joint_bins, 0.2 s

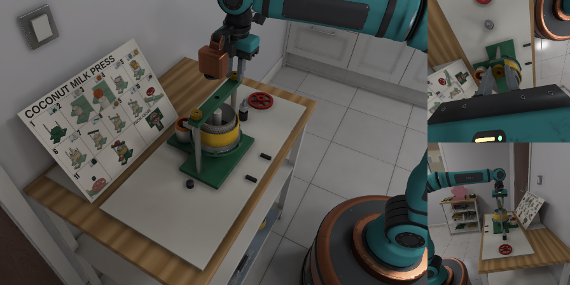R joints -19 1 88 0 91 -77, 637 202 256, -1 0 -100, -99 -10 1, 25. Camera 183 838 792, 44 -53 -72, -77 -64 0

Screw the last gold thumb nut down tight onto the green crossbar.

128 128 128 128 128 212 0
